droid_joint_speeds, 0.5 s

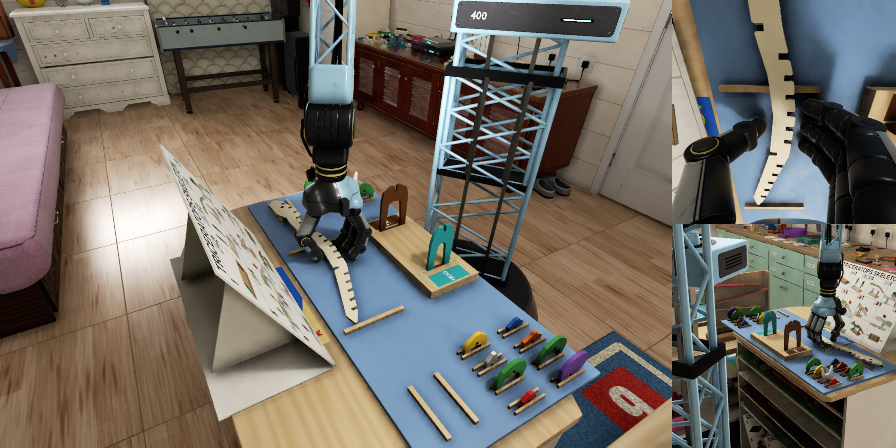R joints 30 67 14 101 -46 18 -122, 650 -199 818, 0 0 -100, -80 60 0, 44, tips 0 -35 176, 30 32 178, 0 32 178, -30 32 178. Torso joints 728. Base. Camera 1263 129 1348, -74 -38 -56, -46 89 -1

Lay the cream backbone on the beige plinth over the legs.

[0.00, 0.00, 0.00, 0.00, 0.00, 0.00, 0.00, 0.79, 0.000, 0.012, 0.001, 0.000, -0.015, -0.001, 0.000, -0.014, 0.000, 0.000, -0.015, 0.001, 0.000, 0.000, 0.000, 0.000]
